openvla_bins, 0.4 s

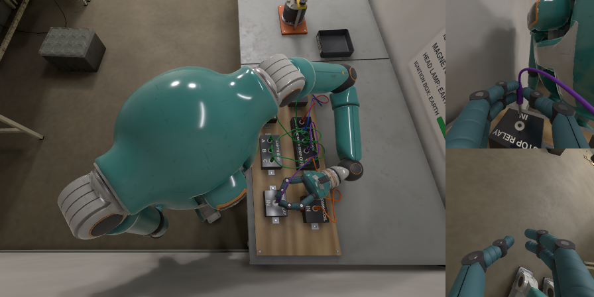R -376 317 1207, -30 -27 92, 42 -90 -13, 17, tips 0 -18 145, 12 16 146, -12 16 146. L 181 155 656, -92 38 -6, -37 -84 40, 5, tips 0 12 145, 12 -9 146, -12 -11 147. Base. Camera 1580, -5 -36 -93

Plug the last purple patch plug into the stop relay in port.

128 128 128 128 128 128 34 128 128 128 128 128 128 128 128 128 135 128 139 125 130 127 0 128 128 128 128 128 128 128 128 128 128 128 128
